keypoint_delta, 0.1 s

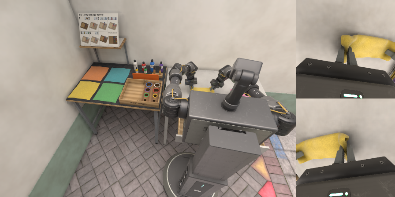R 582 1042 1026, -21 97 13, 97 23 -10, 9. L 384 1035 1048, 23 97 1, 97 -22 -12, 10. Base. Camera 1855, -4 74 67, 100 6 0

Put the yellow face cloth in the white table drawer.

R500483495505502500497499501 L500488496496502502505499500 B500500500
